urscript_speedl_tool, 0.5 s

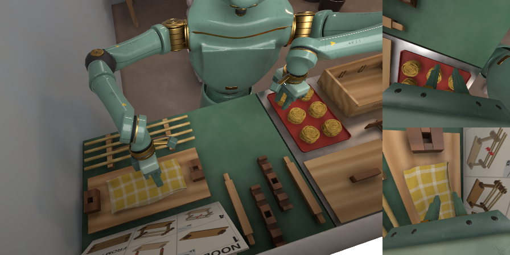R -161 637 217, 13 94 -32, 37 -34 -86, 30. L 272 614 475, -1 100 -2, -40 1 92, 30. Base. Camera 731, -7 84 53, 100 9 0

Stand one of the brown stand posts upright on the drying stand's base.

speedl(in_tool([0.000, 0.000, 0.000, 0.00, 0.00, 0.00]), a=5) # right
rq_move(186) # right
speedl(in_tool([0.001, 0.000, 0.000, 0.00, 0.00, 0.00]), a=5) # left
rq_move(184) # left
set_base([-0.010, 0.037, 0.048])
